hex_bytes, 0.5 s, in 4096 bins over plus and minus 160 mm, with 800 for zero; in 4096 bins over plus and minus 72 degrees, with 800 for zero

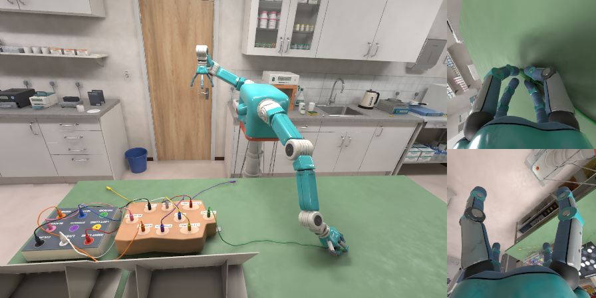R -134 282 1470, 1 100 0, 9 0 -100, 126, tips 0 -73 123, 72 0 123, 0 72 123, -72 0 123. L 536 756 577, 75 66 -9, -54 53 -65, 17, tips 0 15 123, 14 0 124, 0 -15 123, -16 0 123. Base. Camera 1625, 2 47 88, 100 -5 0

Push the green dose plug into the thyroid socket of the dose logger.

8008008008008008000008008008008008008008008008008008008007FE8057FF800800800EE280080080079780080A80086B801800800800800800800
